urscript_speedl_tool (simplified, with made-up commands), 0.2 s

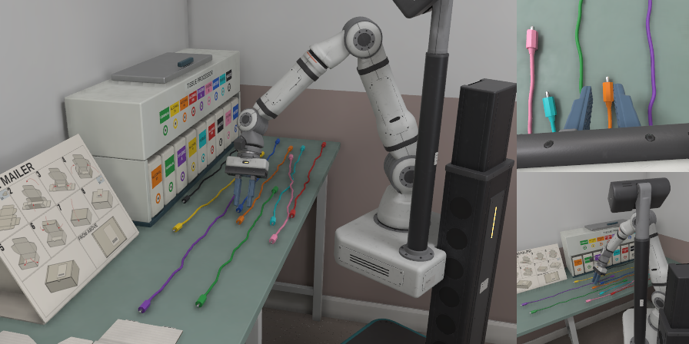R -41 654 1502, -12 86 -49, -97 0 23, 24. Base. Camera 713, 0 35 94, 100 0 0

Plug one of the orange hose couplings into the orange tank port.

speedl(in_tool([-0.013, 0.006, 0.023, -0.02, 0.00, 0.03]), a=5)
rq_move(198)
set_base([0.000, 0.000, 0.00])
